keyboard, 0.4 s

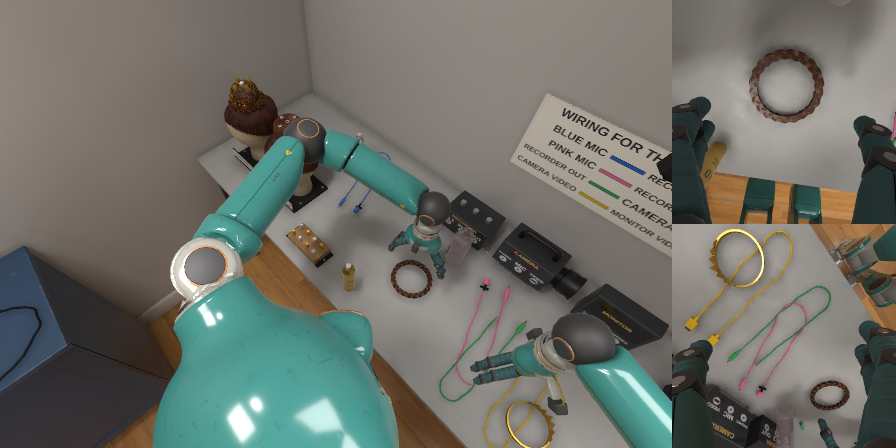R 322 733 127, 0 100 0, -100 0 -4, 126, tips 0 -75 146, 12 74 147, -12 74 147. L 181 821 422, 1 100 2, 78 0 -63, 126, tips 0 73 146, 12 -72 147, -12 -72 147. Base. Camera 948, -3 84 55, 100 4 0

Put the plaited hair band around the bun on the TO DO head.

L> f46 k1 q1 j1
